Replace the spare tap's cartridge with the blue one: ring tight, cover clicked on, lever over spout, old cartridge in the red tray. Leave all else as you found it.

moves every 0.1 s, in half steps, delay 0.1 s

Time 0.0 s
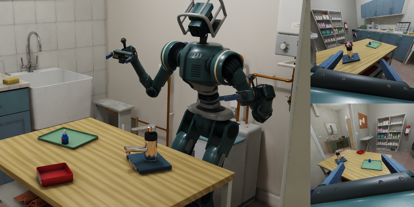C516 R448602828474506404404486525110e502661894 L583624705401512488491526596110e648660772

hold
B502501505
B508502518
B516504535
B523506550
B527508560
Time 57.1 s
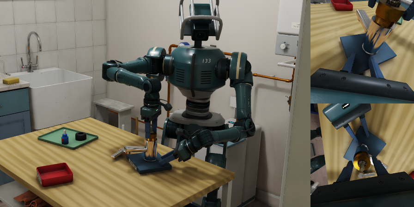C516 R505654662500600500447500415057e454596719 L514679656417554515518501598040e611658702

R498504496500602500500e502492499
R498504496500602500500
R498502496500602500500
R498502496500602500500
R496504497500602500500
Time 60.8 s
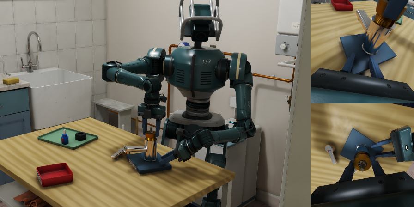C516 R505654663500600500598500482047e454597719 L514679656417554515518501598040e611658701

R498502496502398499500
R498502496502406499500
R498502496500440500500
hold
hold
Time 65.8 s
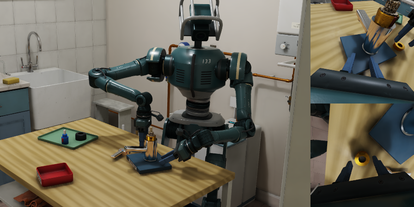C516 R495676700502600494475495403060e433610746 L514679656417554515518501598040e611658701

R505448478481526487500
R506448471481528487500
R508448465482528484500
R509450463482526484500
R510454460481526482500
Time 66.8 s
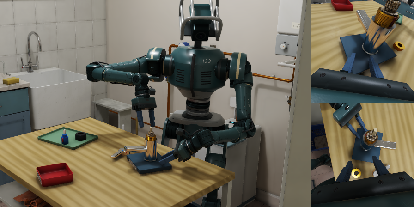C516 R500649681520587456427483434060e430604752 L514679656417554515518501598040e611658701

R511466444485524476500
R512470441485524476500
R514474440485522474500
R514480440485520474500
R512486441486520475500
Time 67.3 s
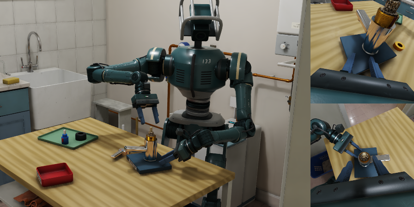C516 R504641667527576440413492451060e431606749 L514679656417554515518501598040e611658701

R507510459492514482500
R502532477495508489500
R499540489
R500532496
R499518498
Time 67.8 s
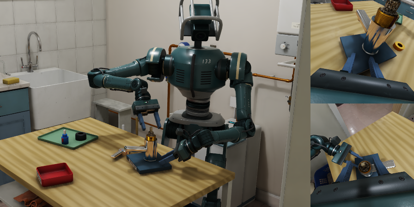C516 R505646660530569433409500460060e433612747 L514679656417554515518501598040e611658701

hold
hold
hold
R498502496500500500460
R498502496500500500460
R500504496500500500460
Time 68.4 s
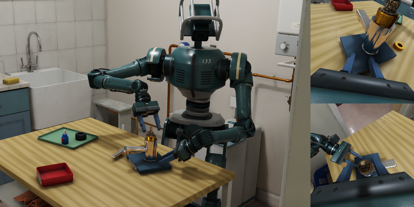C516 R505647661529568433409500459053e433613747 L514679656417554515518501598040e611658701

R500504496500500500460
R498504496502500499465
R498502496
hold
hold
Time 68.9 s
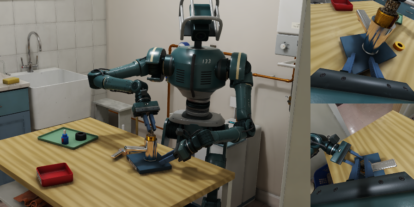C516 R505647660529569434409500460009e433613747 L514679656417554515518501598040e611658701

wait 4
R500490496
R500476496
R500462496e496476497
R498448496
R498452496
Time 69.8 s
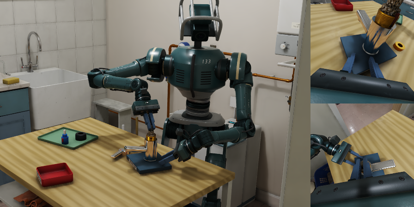C516 R505644660529570435409500459007e433611746 L513679656417554515518501598040e611658701

R498462496497500499500
R497476499
R497498499
R498508496
hold
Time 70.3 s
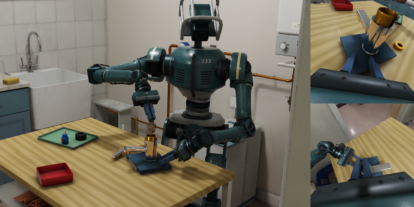C516 R505635660530568433409500459007e433607746 L514679656417554515518501598040e611658701

R496504495
R488492493502504499500
R475480485500510500500
R449476475500516500500
R421478464500520500500
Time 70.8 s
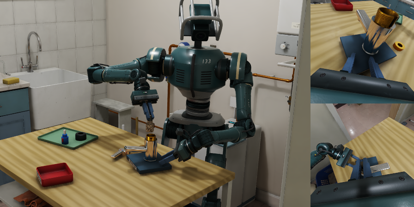C516 R502632659526568432407500464007e432606747 L514679656417554515518501598040e611658701

R404486459500524500500
R397494455500526500500
R395502454500528500500
R397506455500528500500e495494509
R397508455500526500500e499494503
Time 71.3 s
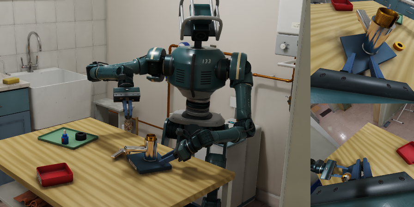C516 R478629649512568428401500484007e430605751 L514679656417554515518501598040e611658701

R397510455500526500500e501498497
R396516456500526500500
R398520457500526500500
R398522457500526500500
R401528458500528500500
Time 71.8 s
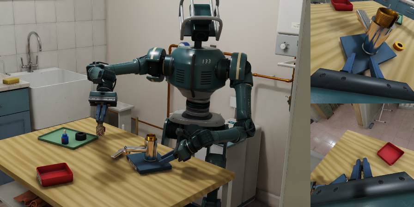C516 R450632638494568427400501508007e431605749 L514679656417554515518501598040e611658701

R402534460501528502500
R404538459501526502500
R406548460500526500500
R414558463498526501500
R430570469498526501500
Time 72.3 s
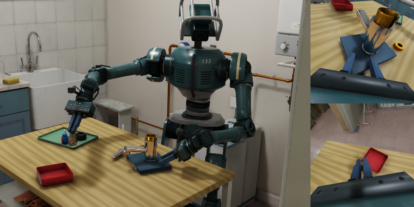C516 R421643627475569432406501535007e437609739 L514679656417554515518501598040e611658701

R447574476500524500500
R467566487501518502500
R485550492501510502500
R497528495500504500500
R500512496
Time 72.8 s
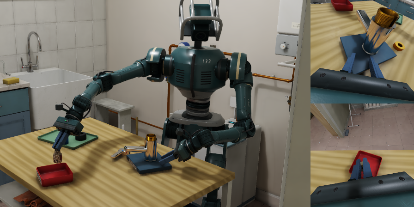C516 R411658624464568436413500550007e443614732 L514679656417554515518501598040e611658701

hold
hold
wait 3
R501504497
R501506497
hold
